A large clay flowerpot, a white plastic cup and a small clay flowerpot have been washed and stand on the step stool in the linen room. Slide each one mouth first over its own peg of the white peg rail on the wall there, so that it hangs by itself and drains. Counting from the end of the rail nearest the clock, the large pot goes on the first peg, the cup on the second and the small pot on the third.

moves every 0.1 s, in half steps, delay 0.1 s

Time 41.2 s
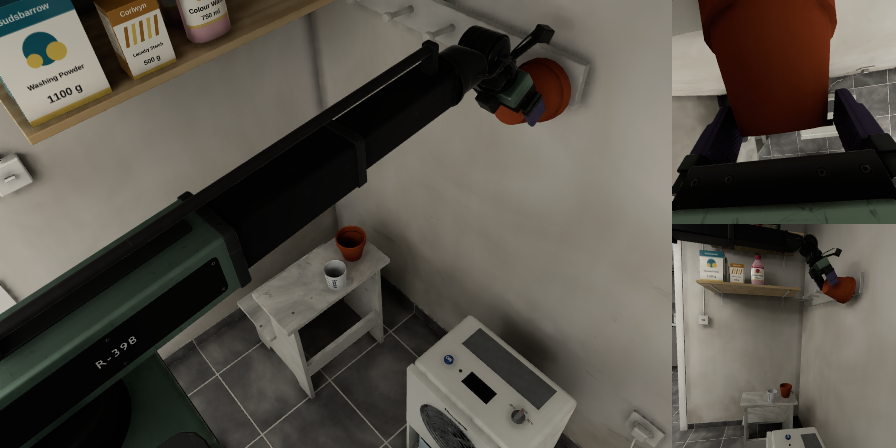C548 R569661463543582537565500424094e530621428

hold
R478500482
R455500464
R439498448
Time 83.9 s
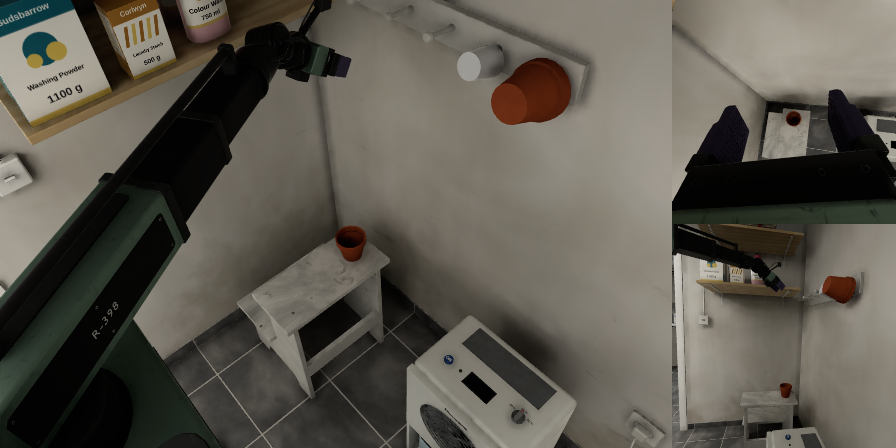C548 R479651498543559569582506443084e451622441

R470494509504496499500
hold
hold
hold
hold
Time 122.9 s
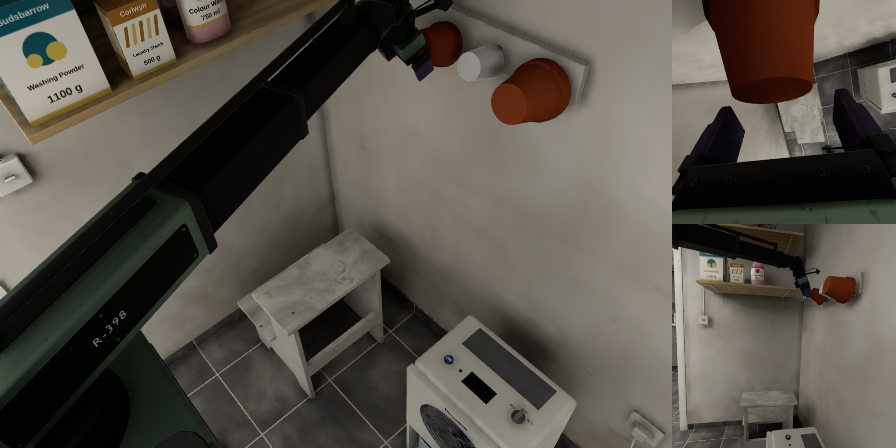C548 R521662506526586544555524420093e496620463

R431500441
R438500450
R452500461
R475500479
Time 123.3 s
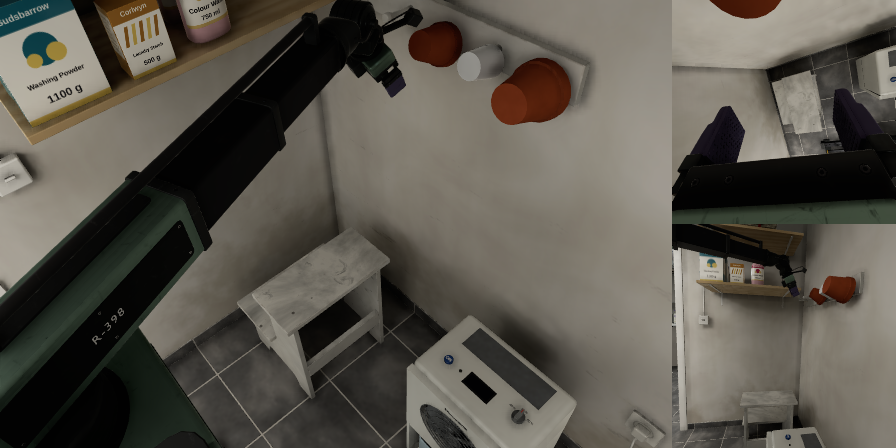C548 R508662495526586544555524420093e483620451

R494500494
hold
hold
hold
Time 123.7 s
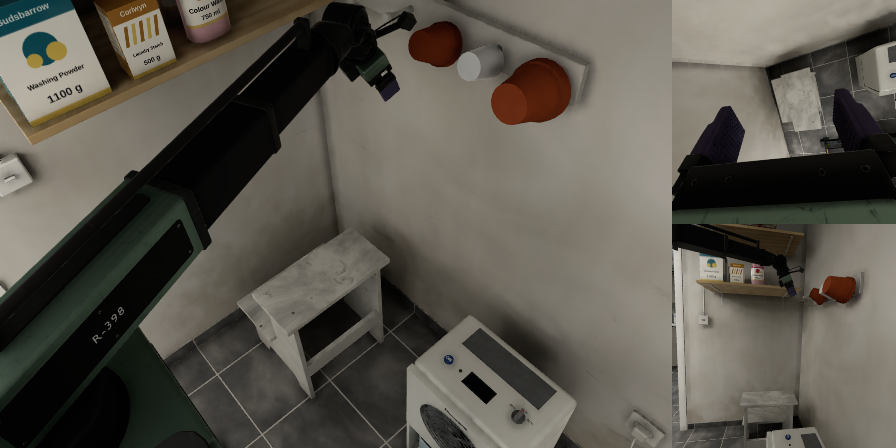C548 R507662494526586544555524420093e483620451

R500500500
hold
hold
hold
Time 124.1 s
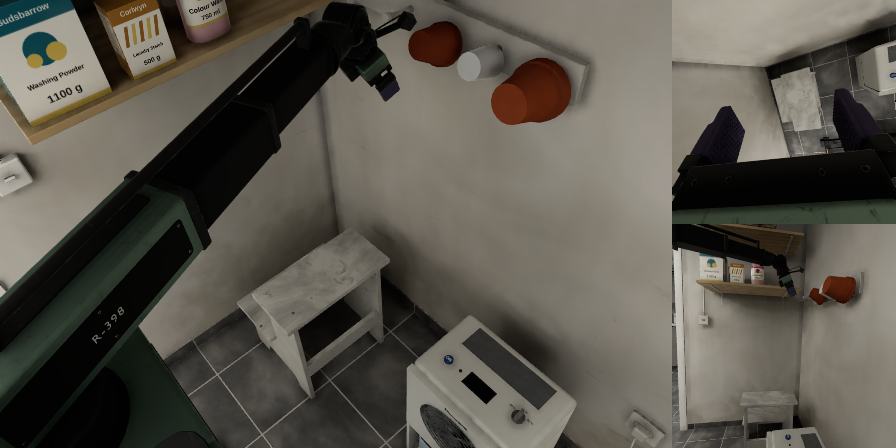C548 R507662494526586544555524420093e483620451

hold
hold
hold
hold
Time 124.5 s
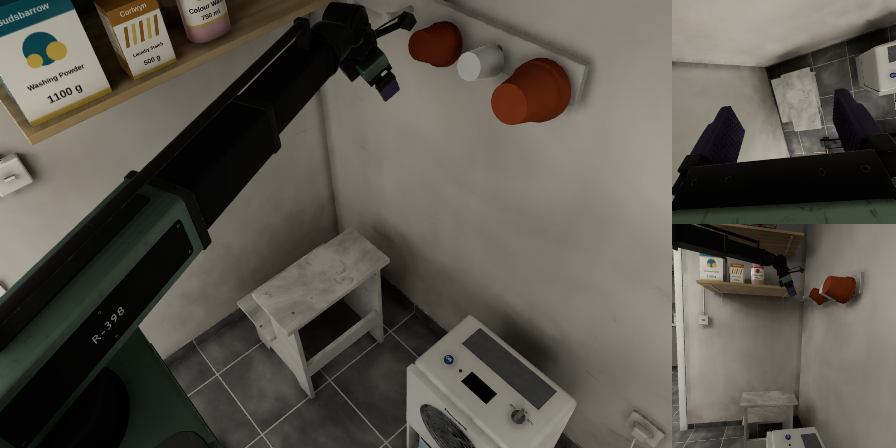C548 R507662494526586544555524420093e483620451

done
